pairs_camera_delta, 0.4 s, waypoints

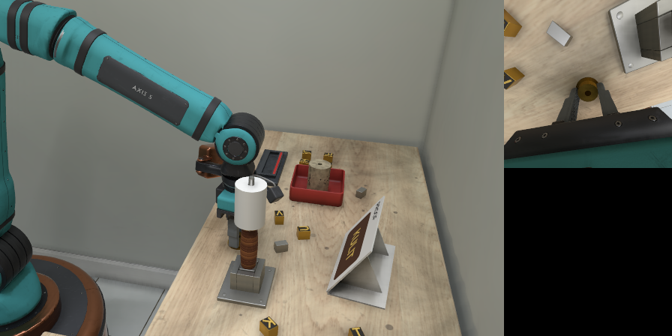R -29 144 1012, -3 89 46, -38 41 -83, 33. Camera 614, 3 -89 -46

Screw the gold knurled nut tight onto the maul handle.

position x=+0 y=-9 z=-5 grip=-33
